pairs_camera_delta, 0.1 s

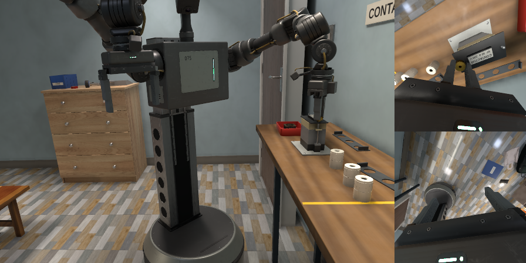R -153 -68 636, 5 96 27, -78 21 -60, 110. L 410 -54 889, 5 96 26, 66 -23 72, 22. Base. Camera 1160, -5 -96 -27

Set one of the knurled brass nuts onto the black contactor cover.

R: position x=+0 y=+0 z=+0 | L: position x=+0 y=+3 z=+0 rotation rx=+0.9 ry=+15.9 rz=+4.4 grip=-22
